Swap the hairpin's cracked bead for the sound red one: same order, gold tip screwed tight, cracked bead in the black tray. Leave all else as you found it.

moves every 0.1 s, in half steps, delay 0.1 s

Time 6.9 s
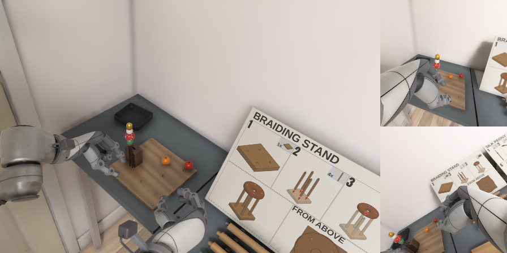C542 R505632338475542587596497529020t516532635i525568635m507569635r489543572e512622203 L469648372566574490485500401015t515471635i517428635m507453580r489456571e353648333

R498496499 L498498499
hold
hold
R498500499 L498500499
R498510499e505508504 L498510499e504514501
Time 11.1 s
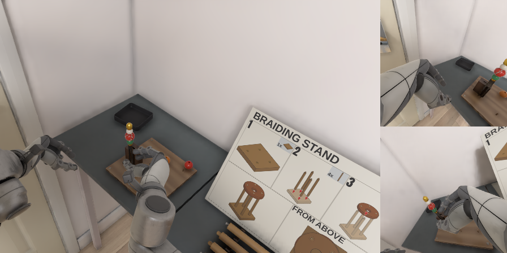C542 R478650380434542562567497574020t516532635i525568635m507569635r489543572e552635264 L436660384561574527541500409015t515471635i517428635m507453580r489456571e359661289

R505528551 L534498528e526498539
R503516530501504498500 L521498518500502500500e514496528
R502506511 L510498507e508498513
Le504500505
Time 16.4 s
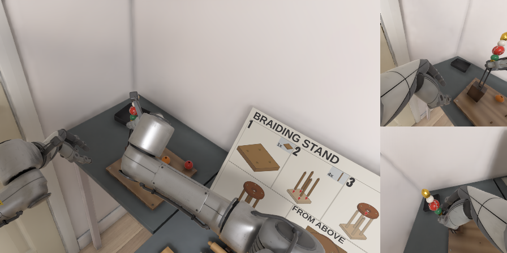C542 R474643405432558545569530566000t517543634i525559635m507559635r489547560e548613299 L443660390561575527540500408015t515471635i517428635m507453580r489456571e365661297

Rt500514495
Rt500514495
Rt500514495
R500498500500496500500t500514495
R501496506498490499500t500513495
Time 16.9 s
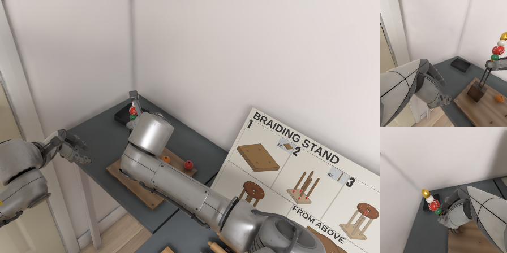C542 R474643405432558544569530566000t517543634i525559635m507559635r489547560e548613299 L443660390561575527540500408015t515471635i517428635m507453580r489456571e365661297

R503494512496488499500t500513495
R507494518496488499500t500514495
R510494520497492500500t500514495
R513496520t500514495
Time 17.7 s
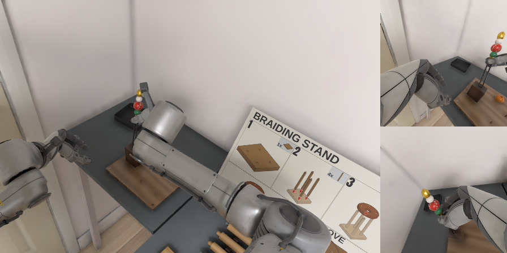C542 R476643411428560536562532571000t517543634i525559635m507559635r489547560e549607303 L443660390561575527540500408015t515471635i517428635m507453580r489456571e365661297

R500502500t499513496
R500502500t499514495
R500500503t499514495
R499500504t499514495
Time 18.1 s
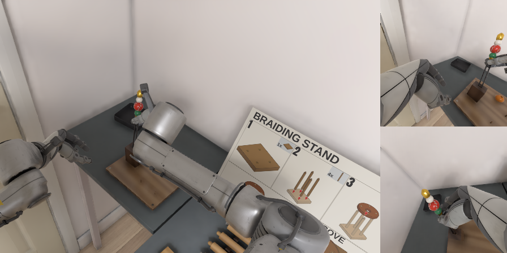C542 R477644411428560536562532571000t517544634i525559635m507559635r489547560e549607303 L443660390561575527540500408015t515471635i517428635m507453580r489456571e365661297

R498500503t499513495
R497500500t499513495
R497498500t499513495
Rt499514495m500495498
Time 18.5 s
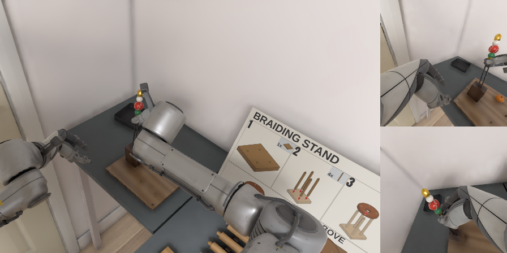C542 R476645412428560536562532571000t517543634i525559635m507558634r489547560e548607303 L443660390561575527540500408015t515471635i517428635m507453580r489456571e365661297

Rt499514495
Rt499514495
Rt499514495
R500498497504498501500t499514495
R498498496509494502500t499514495
R500498490516496502500t499514495e505520484
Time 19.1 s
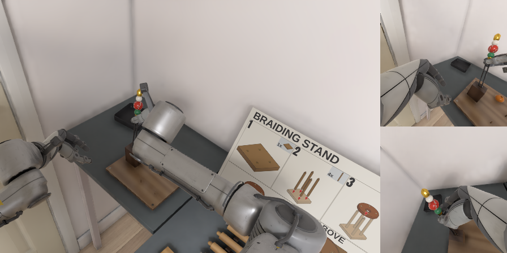C542 R476645413428559536562532572000t517543634i525559635m507558635r489547560e548608303 L443660390561575527540500408015t515471635i517428635m507453580r489456571e365661297

R502498484522500501500t499514495e502538471
R501496478524504501500t499514495m499496498
R498496473527504498500t499514495
R496498472529504494500t499514495
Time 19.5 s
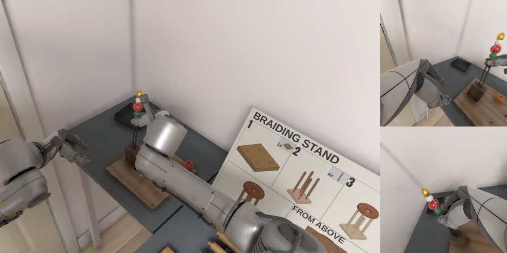C542 R476644410428554543561522576000t517543634i525560635m507558634r489547560e549615297 L443660390561575527540500408015t515471635i517428635m507453580r489456571e365661297

R493500472529504494500t499514495
R494502475528502496500t499514495
R494504478525502496500t499514495e477550460
R496504482521500496500t499514495e481538468
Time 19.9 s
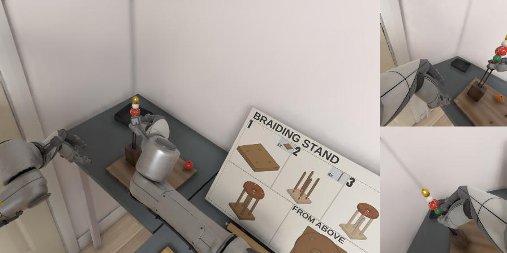C542 R476644405431547555563503577000t517543634i525560635m507558634r489547560e545628287 L443660390561575527540500408015t515471635i517428635m507453580r489456571e365661297

R496502485514500495500t499514495e482530477
R497502490508500499500t499514495
Rt499514495
Rt498514495
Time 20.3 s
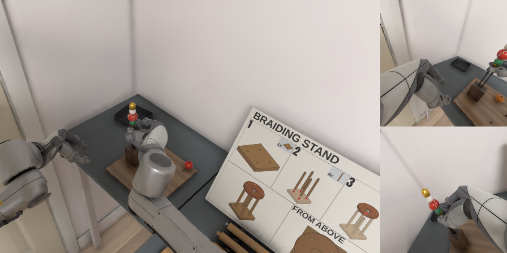C542 R475645403432543560564493577000t517543634i525559635m507558634r489547560e542635281 L443660390561575527540500408015t515471635i517428635m507453580r489456571e365661297

R500498497t498514495
Rt498514495m500496499
R500502497t498514495
R498510499t498514495
R498520499t498514495
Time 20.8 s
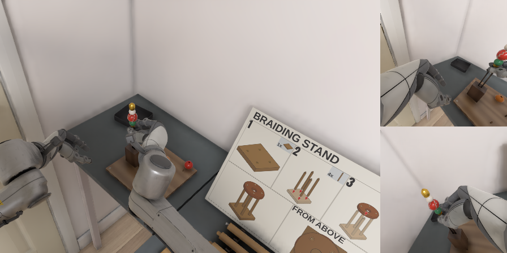C542 R475645403432542560563493577000t517543634i525559635m507559635r489547560e541635281 L443660390561575527540500408015t515471635i517428635m507453580r489456571e365661297

R500532500t498514495
R498538499t498514495
R498540499t498514495e482518491
R501534498t498514495e485514494
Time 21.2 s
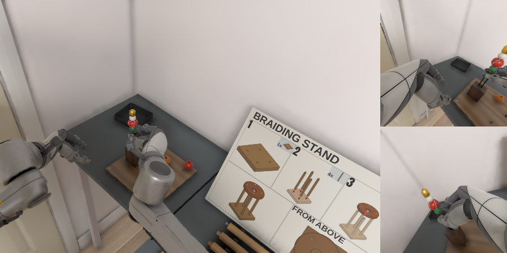C542 R475651403432542560563493577000t517543634i525559635m507558635r489547560e538639279 L443660390561575527540500408015t515471635i517428635m507453580r489456571e365661297

R498524499t498513495
R498514499t498513495
Rt498514495
Rt498514495
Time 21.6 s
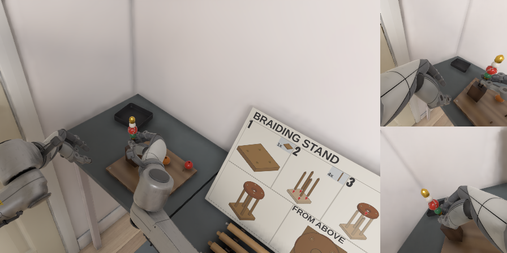C542 R475657403432542560563493577000t517543634i525559635m507558635r489547560e535642277 L443660390561575527540500408015t515471635i517428635m507453580r489456571e365661297

Rt498514495
Rt498513495
Rt499507498i499496499m500498499
Rt500501500i500499500m500499500
Rt500499500i500501500m500501500
hold
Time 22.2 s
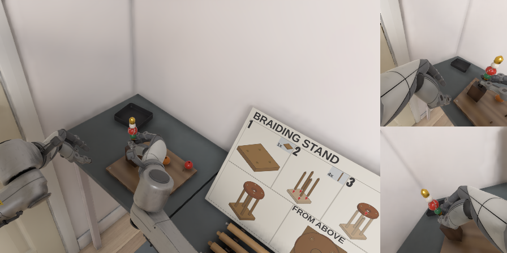C542 R475658403432542560563493577001t517542635i526560636m507559635r489547560e535642277 L443660390561575527540500408015t515471635i517428635m507453580r489456571e365661297

Rt500500499i500502500m500501500
Rt500499500m500502500
Rt499495500i500505500m500506500
Rt499491500i500508500m500509500r500498505
Rt499491500i500508500m500509500r500497507
Rr500497507
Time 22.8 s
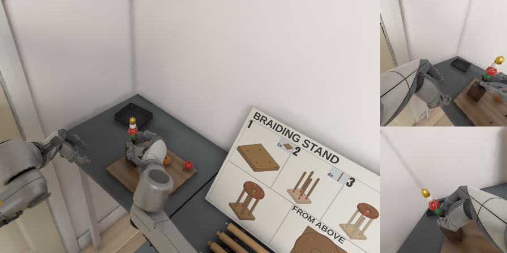C542 R475658403432542560563493577013t516537634i525566636m507565635r489546562e535642277 L443660390561575527540500408015t515471635i517428635m507453580r489456571e365661297

Rr500499506
hold
R504496495
R512490487r500500501
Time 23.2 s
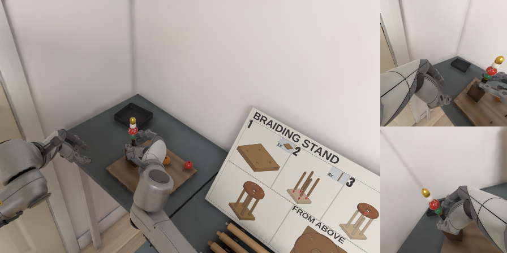C542 R475658403432542560563493577023t515531634i526571636m507571635r489543570e535642277 L443660390561575527540500408015t515471635i517428635m507453580r489456571e365661297

R525482476
R535472466
R537460468498500499500e555468483
R526450475497502498500e553456502
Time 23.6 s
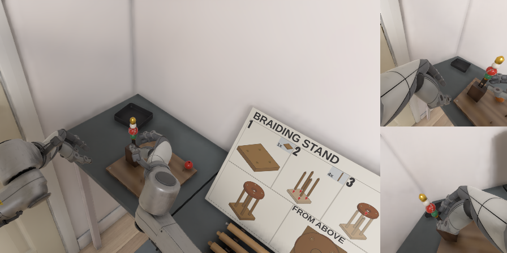C542 R480654399432542560564493577024t515531634i526571636m507571635r489543571e540640273 L443660390561574527540500408015t515471635i517428635m507453580r489456571e365661297

R511446488488510493500
R501452496471520486500
R494456498460526480500
R491458498456530479500
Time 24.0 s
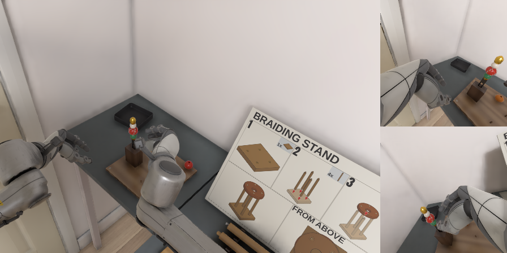C542 R484644395439552560569498572024t515531634i526571636m507571635r489543571e550629278 L443660390561575527540500408015t515471635i517428635m507453580r489456571e365660297

R491458498456530479500e472438604
R490458500454528478500
R490458503455528477500
R488458506455530477500
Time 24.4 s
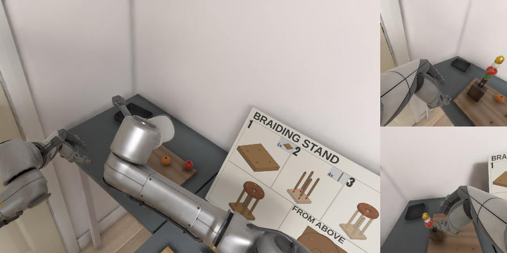C542 R484637395460577550584507555024t515531634i526571636m507571635r489543571e546617298 L443660390561575527540500408015t515471635i517428635m507453580r489456571e365661297

R482462511455532477500
R474470518454530478500e408428593
R468478523456528479500e418386593
R466486525457530478500e420352587
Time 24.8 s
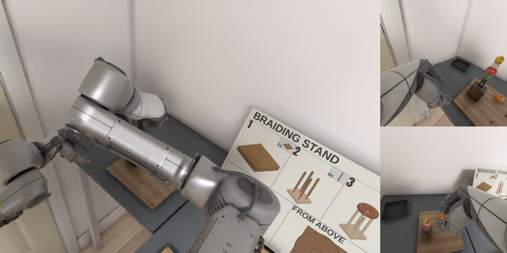C542 R481631397483594528594508532024t515531634i526571636m507571635r489543571e530604318 L443660390561575527540500408015t515471635i517428635m507453580r489456571e365661297

R472490524463526480500e411372569
R475494524472520487500e413420543
R478506516485512494500e432460524
R487522508494504498500e460480513
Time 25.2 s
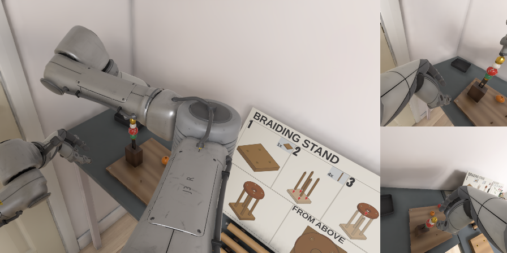C542 R475630402499600503599501512024t515531634i526571636m507571635r489543571e512579333 L442660390561574527540500408015t515471635i517428635m507453580r489456571e365661297

R495528504e481490506
R500530500e490498503
R501520498e493500502
hold
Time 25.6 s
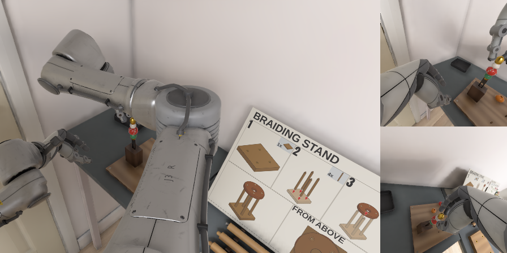C542 R474636403500600500599500510024t515531634i526571636m507571635r489543571e507576334 L443660390561574527540500408015t515471635i517428635m507453580r489456571e365660297

hold
R501498496
hold
Rt501504500i500496500m500497500
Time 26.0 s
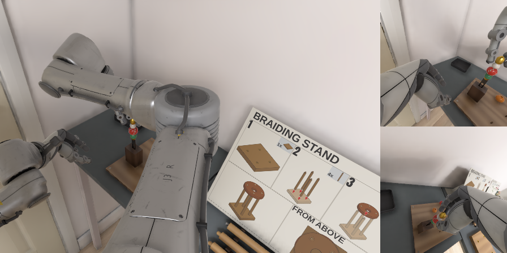C542 R473637403500600500599500511024t515531634i526571636m507571635r489543571e507576334 L442660390561574527540500408015t515471635i517428635m507453580r489456571e365660297

Rt501505500i500494500m500495500
Rt501505500i500494500
Rt501504500i500495500m500495500
Rt500500499i500498500m499500500
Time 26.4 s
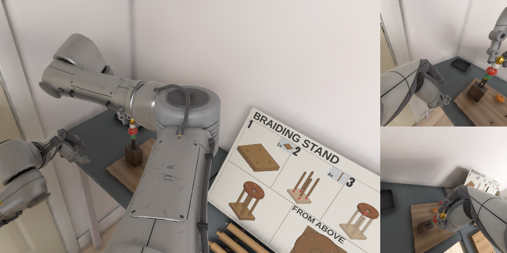C542 R473637403500600500599500511014t516535634i526565636m507567635r489543571e507576334 L443660390561574527540500408015t515471635i517428635m507453580r489456571e365660297

Rt500504499i499497499m500498499r500500499
Rt501510497i499494498m500496498r500500497
Rt501509498i499495498
R500496497500476500500t500506498m500498499r500500497e517476500
R502498497500434500500t500507498m500497499r500500497e562456491
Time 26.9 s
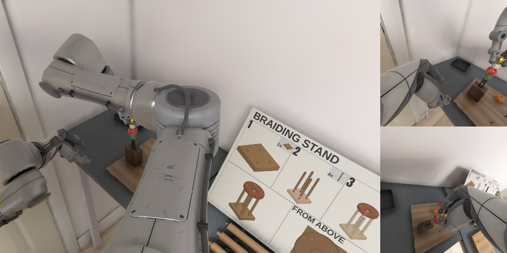C542 R473637403500600500599500511008t517539634i525563635m507564635r489544569e507576334 L443660390561574527540500408015t515471635i517428635m507453580r489456571e365660297

R505498494500406500500t500509497i499495498m500496498r500500497
R503496492500396500500t500510497i499494498m500495498r500500497
R504498495500394500500t501512496i499493498r500501497
R502498497499394502500t501513495i499492497m499494497r500501497
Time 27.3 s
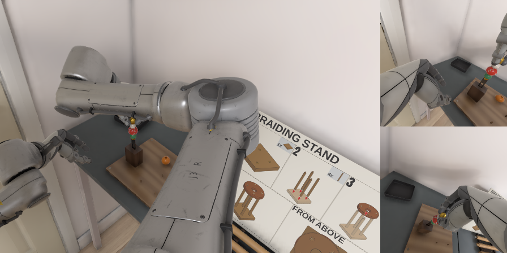C542 R474637403501600500576499565008t517539633i525563635m507564634r489544565e523569331 L443660390561574527540500408015t515471635i517428635m507453580r489456571e365661297

R502498497500394503500t501513495r500501497
R502496497500394503500t501514495i498492497m500493497r500501498e578488456
R504496495500394503500t501514496m500494498e560474467
R502498497500392503500t500513496r500502499 Le502498501
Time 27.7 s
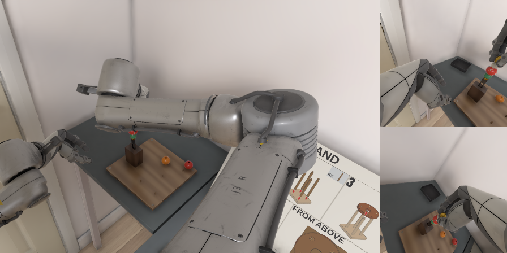C542 R474637403501600500507500600007t517540633i526562635m506564634r489545561e540566323 L443660390561574527540500408015t515471635i517428635m507453580r489456571e365661297

R501498498500402503500t500514496
R503498500500420503500t500514495
R502496501502436501500t500514495
R500496503500438500500t500514495e482502511
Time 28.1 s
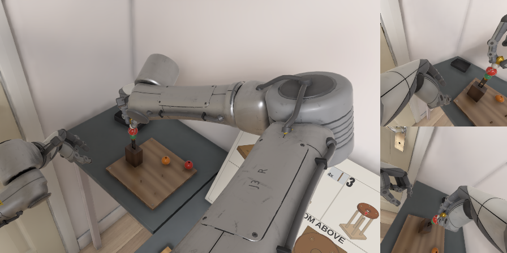C542 R475637402501600500441501580007t517540634i525562635m506564634r489547560e544556320 L443660390561575527540500408015t515471635i517428635m507453580r489456571e365661297

R497496500500432500500t500514495e494572508
R497498498500426500500t500514495e488612509
R503498500500420500500t500514495
R501498498498408499500t500514495
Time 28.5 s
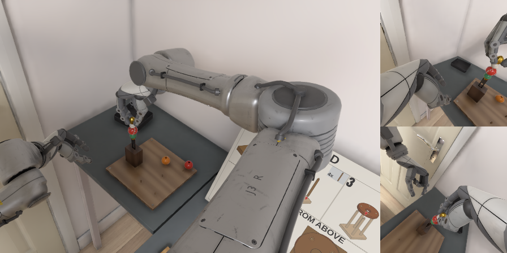C542 R475637403501600501409500542007t517540634i525562635m506564634r489547560e542565322 L443660390561575527540500408015t515471635i517428635m507453580r489456571e365661297

R497496498497414500500t500508497i499495498m500496498
R496498495497448500500t500501500i500499500m500499500
R499498494498478499500t500499500i500501500m500501500
R502498494498492499500
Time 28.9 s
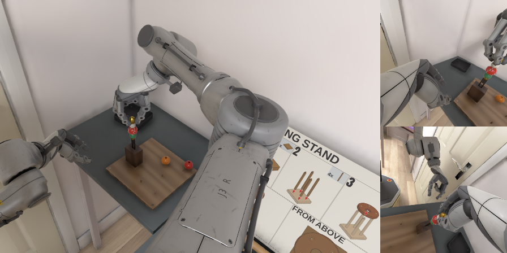C542 R474637404499600501401500489008t517539634i525562635m506563634r489547560e528574328 L443660391561575527540500408015t515471635i517428635m507453580r489456571e365661297

R501498496498512499500i500501500m500501500
R501498498500554497500t500499500i500501500m500501500
R502498497501588498500t499496500i500504500m500505500e586478459
R502498494502592501500i500504500m500504500e576454462 Le500498503
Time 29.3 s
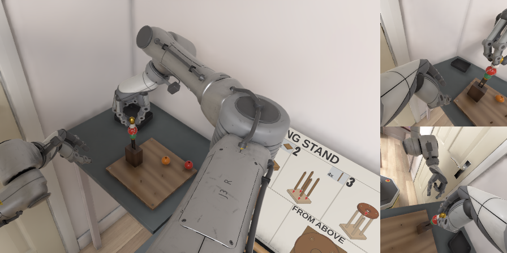C542 R474637404501600500400501502011t516537634i526564635m506565635r489547560e532573327 L443660390561574527540500408015t515471635i517428635m507453580r489456571e365661297

R500498493503586502500m500502500r500499501e548432476
R499500494502578501500t500498500i500502500r500498505
R498496496500570503500t500498500r500497507e512448491
R496498495500566503500m500501500r500498507
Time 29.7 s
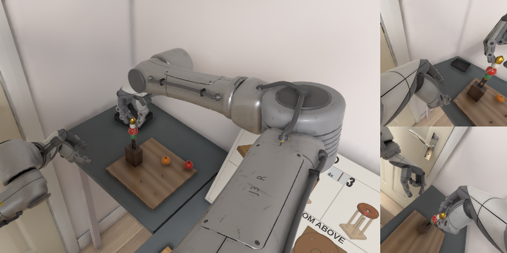C542 R475637403501600500421501562019t516534634i526569635m506569635r489546562e543560321 L443660390561574527540500408015t515471635i517428635m507453580r489456571e365660297

R496498495502572501500r500499505
R498500496503588500500r500500504
R498498499503600500500
R496498499502604501500e458542526
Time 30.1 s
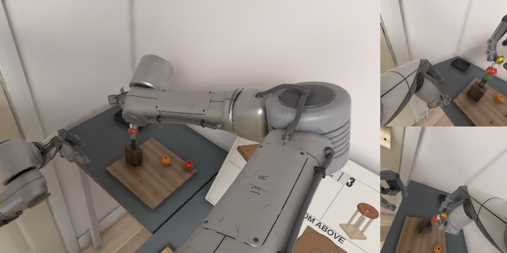C542 R475637403500600499466501594021t516532634i526569635m506570635r489544570e545562319 L443660390561575527540500408015t515471635i517428635m507453580r489456571e365661297

R496498499502606501500 Le500500503
R497498498501606498500e424520541
R498500499500606497500
R498496499500606497500e400516543
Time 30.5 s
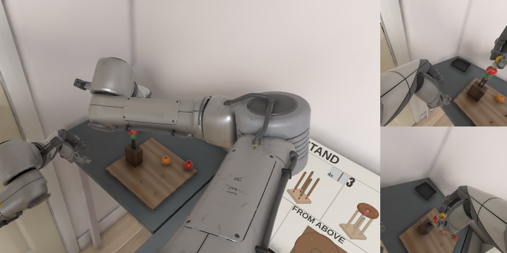C542 R474637403498600500542500591021t516532634i526569635m506570635r489544571e535569326 L443660390561575527540500408015t515471635i517428635m507453580r489456571e365661297

R500498497500608497500t500502500i500497500m500498500
R500498497497606498500t501503500i500495500m500496500e389508535
R498500496497586498500e402484527
R498496496498548499500t500503501i500496500m500496501
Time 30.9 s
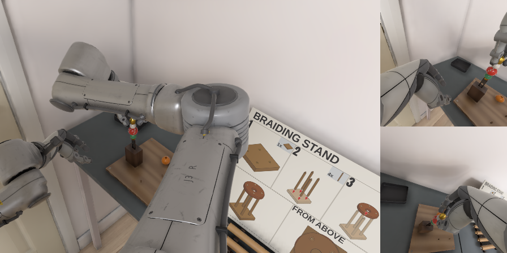C542 R474637403499600501594501534017t516534634i526567635m506568635r489544571e514573333 L443660390561575527540500408015t515471635i517428635m507453580r489456571e365661297

R501496496498520499500t500503501i500497500m500496501
R504498495498508499500t501503500
R501498496500484500500t500503498m500499498
R500498497500440500500t500507497i499497499m500498498r500500497e553482489
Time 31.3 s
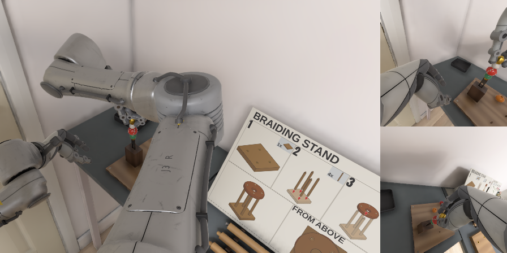C542 R474637403500600500599500511010t516537635i526563636m506564636r489544571e507571335 L443660390561575527540500408015t515471635i517428635m507453580r489456571e365660297

R502498494500408500500t500508497i499496498m500497498
R503496492500396500500t501511497i499494498m500495498r500500497e592470474
R504496495500394500500t501512496i499493497m500494497r500500497e592476467
R502496497500392500500t501513495r500500497
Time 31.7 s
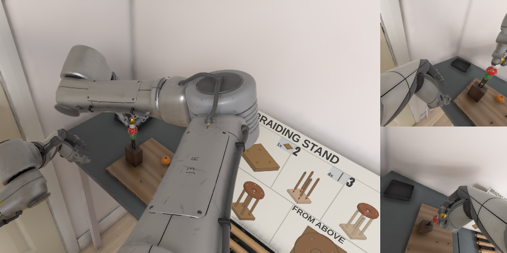C542 R474637403500600500577500563008t517539633i526562635m506563635r489544568e522566331 L443660390561574527540500408015t515471635i517428635m507453580r489456571e365661297

R501498496500392503500t501513495i498492497m500493497r500500497e587486460
R501498496500392503500t500513496r500501497
R504496495500394503500t500513496r500501497e559478464 Le504500505
R504498495499394502500t500513496r500501497
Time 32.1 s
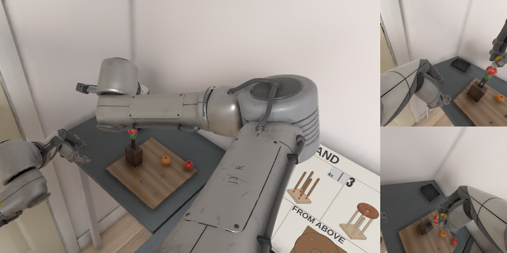C542 R474637403501600500509500600007t517539633i525562635m507563634r489544564e539562323 L443660390561574527540500408015t515471635i517428635m507453580r489456571e365660297

R502498497500402503500t500513496
R500496500500422503500t500513496r500501498e485440504
R500496500502438501500t500513496
R502496501502446501500t500513496m500494498r500501499e479484512
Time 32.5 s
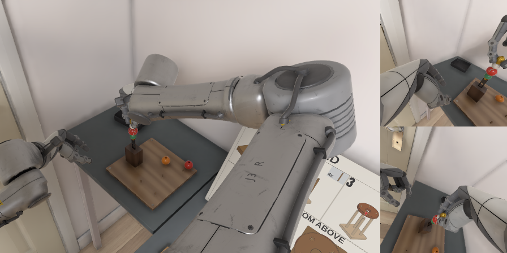C542 R474637403501600500443501582007t517539633i525562635m507563634r489545561e542552321 L443660390561575527540500408015t515471635i517428635m507453580r489456571e365661297

R499494502500440500500t500514495e502558504
R500496497500430500500t500513495e508616503 Le502502507
R504498495500424500500t500514495
R502498497498414499500t500513495
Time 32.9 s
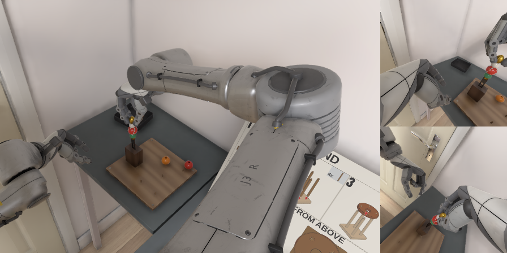C542 R474637403501600501413500548007t517539633i525562635m507563635r489546560e541560322 L443660390561574527540500408015t515471635i517428635m507453580r489456571e365661297

R497498498498406499500t500511496i499493498m499495498
R495498496497428500500t500505499i500497499m500498499
R499498494497466500500t500499500i499500500m501500500
R502498494498488499500i500501500m500501500
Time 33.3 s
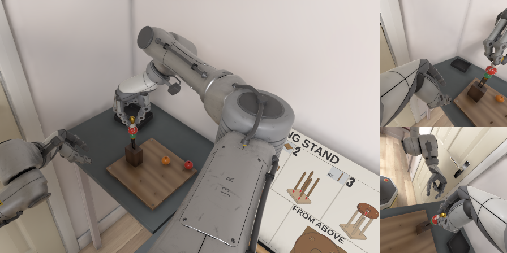C542 R474637404499600501400499491007t517539633i526562635m507563635r489546560e529572328 L443660390561575527540500408015t515471635i517428635m507453580r489456571e365661297

Ri500501500m500501500
R502498497500532497500t500500499i500501500m500501500
R501498498500576497500t500498500i500503500m500503500e575478466
R504498495500592500500t499496500i500505500m500505500
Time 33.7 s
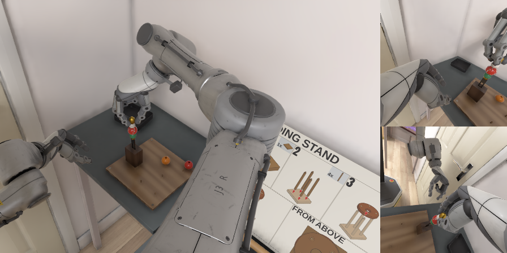C542 R474637404500600500400500494011t516537633i526563635m507564635r489546560e530572328 L443660390561574527540500408015t515471635i517428635m507453580r489456571e365661297

R500496493502588501500m500503500e556434472
R499496494503580502500m500502500r500499504e529414482
R498498496503570502500i500501500m500501500r500499506
R498502493502562501500t500499501i500501500r500499506e495440496
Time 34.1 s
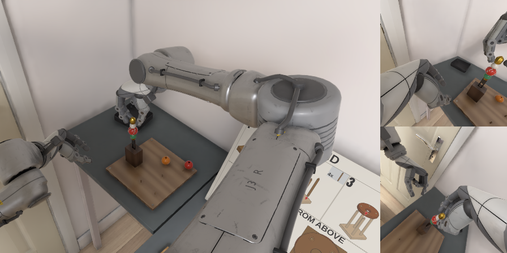C542 R475636403501600500417501555019t516533633i526568635m507568635r489546561e542558322 L443660390561575527540500408015t515471635i517428635m507453580r489456571e365660297

R498498493500558503500r500499506
R498500493500564503500r500499505
R499500494500582500500t500499500r500499504
R500498497502596501500
